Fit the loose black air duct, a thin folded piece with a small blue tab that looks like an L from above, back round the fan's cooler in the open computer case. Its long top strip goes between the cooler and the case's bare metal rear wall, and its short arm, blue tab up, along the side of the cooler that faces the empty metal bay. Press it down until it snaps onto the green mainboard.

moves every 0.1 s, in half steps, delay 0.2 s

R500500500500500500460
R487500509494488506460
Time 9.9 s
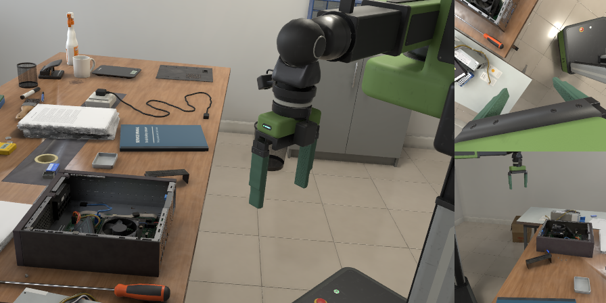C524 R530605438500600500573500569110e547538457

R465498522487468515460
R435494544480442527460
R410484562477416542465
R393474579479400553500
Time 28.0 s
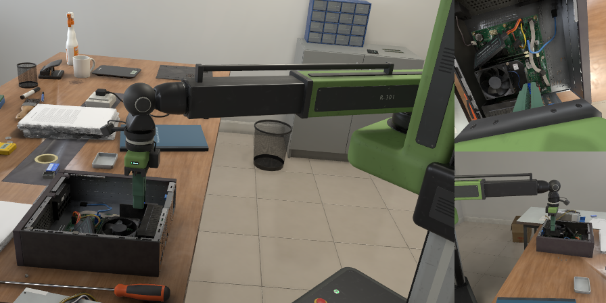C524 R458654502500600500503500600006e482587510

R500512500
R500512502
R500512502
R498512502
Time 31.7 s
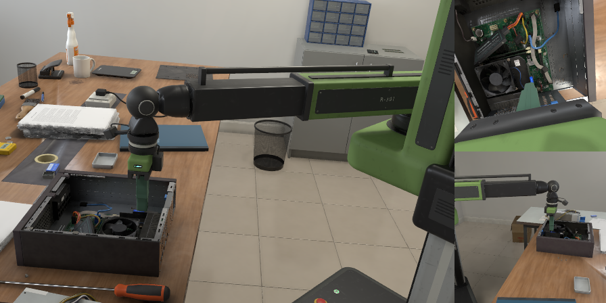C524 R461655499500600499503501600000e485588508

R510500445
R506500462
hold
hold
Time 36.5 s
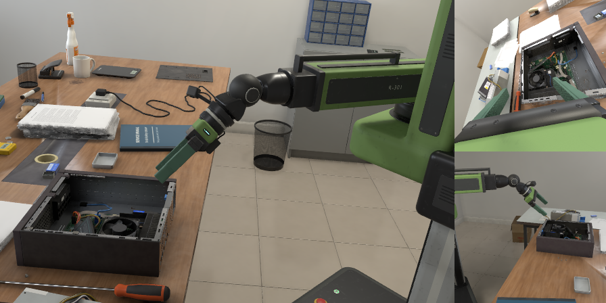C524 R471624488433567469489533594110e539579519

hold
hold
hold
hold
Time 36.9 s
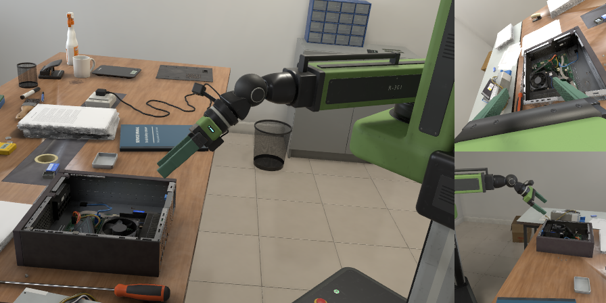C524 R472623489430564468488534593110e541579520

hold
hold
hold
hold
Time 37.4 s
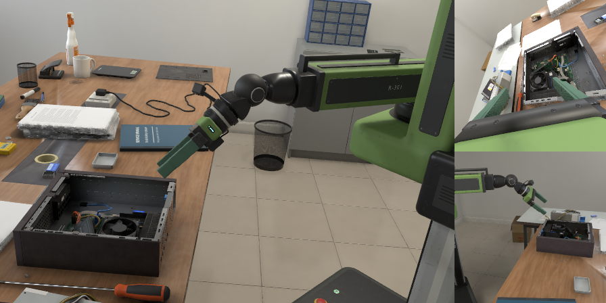C524 R472623488430564468488534593110e541579520

done
